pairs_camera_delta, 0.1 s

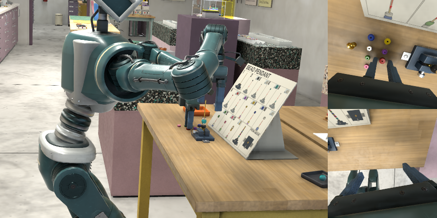R 140 -19 1541, -7 97 22, 36 23 -90, 110. L 98 62 1980, -7 97 23, 19 24 -95, 28. Base. Camera 1383, 6 -97 -23

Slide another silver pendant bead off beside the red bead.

R: position x=+0 y=+0 z=+0 | L: position x=+5 y=-37 z=-14 rotation rx=+0.0 ry=+0.1 rz=+0.0 | base forward=+0 left=+0 turn_left=+0.0
